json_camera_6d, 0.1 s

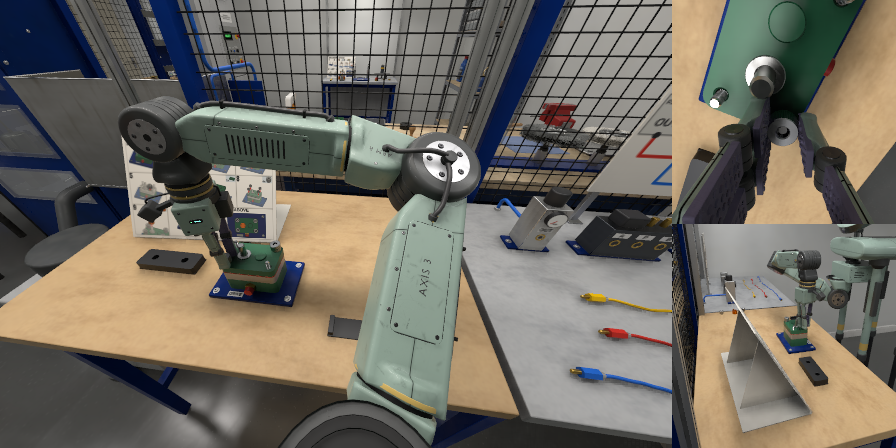R -228 64 453, 0 77 63, 28 61 -74, 20. Base. Camera 1293, 0 -78 -63
{"arm": {"position": [-0.228, 0.064, 0.453], "rotation": [0.959, -0.179, 0.218, 0.282, 0.606, -0.744], "gripper": 0.020}, "base": [0.000, 0.000, 0.000]}

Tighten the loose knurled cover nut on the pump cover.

{"arm": {"position": [-0.228, 0.064, 0.452], "rotation": [0.964, -0.168, 0.207, 0.267, 0.607, -0.748], "gripper": 0.017}, "base": [0.000, 0.000, 0.000]}
